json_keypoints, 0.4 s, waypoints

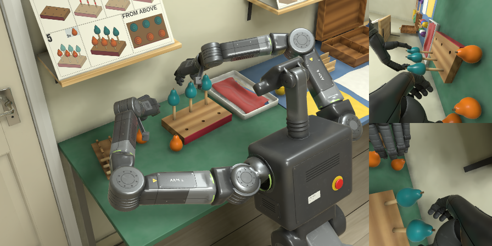R 618 43 179, 21 -31 -93, 84 54 1, 62, tips 15 8 124, 21 85 125, 4 85 125, -13 86 121, -28 92 108. L 591 266 130, 63 -5 -77, -2 100 -8, 59, tips 15 -10 124, 21 -84 125, 4 -84 125, -13 -84 121, -27 -87 109. Base. Camera -518 825 1083, 65 -43 -62, -55 -83 0
{"right": {"points": [591.9, 80.3, 289.7, 583.2, 20.4, 178.2, 652.2, 64.9, 179.2], "thumb": [15.4, 8.0, 124.5], "index": [21.3, 85.1, 125.4], "middle": [3.7, 85.1, 125.5], "ring": [-12.5, 85.6, 121.4], "little": [-27.8, 92.4, 108.0]}, "left": {"points": [515.3, 271.6, 223.0, 590.6, 305.4, 127.3, 592.1, 226.4, 133.4], "thumb": [14.9, -9.6, 124.3], "index": [21.3, -84.0, 125.1], "middle": [3.8, -83.9, 125.1], "ring": [-12.6, -83.9, 121.5], "little": [-27.2, -86.5, 109.2]}, "base": [0.0, 0.0, 0.000]}

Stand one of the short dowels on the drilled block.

{"right": {"points": [558.0, 41.6, 330.9, 556.9, -5.9, 213.2, 622.4, 43.8, 221.6], "thumb": [15.4, 7.2, 124.4], "index": [21.3, 85.3, 125.5], "middle": [3.7, 85.3, 125.5], "little": [-27.8, 88.3, 109.7]}, "left": {"points": [512.4, 295.4, 229.3, 571.3, 327.3, 122.1, 588.3, 251.6, 138.2], "thumb": [14.9, -9.3, 124.3], "index": [21.3, -84.1, 125.1], "middle": [3.9, -83.2, 125.2], "ring": [-12.6, -83.2, 121.5], "little": [-27.1, -86.5, 109.2]}, "base": [0.1, 0.0, 0.000]}
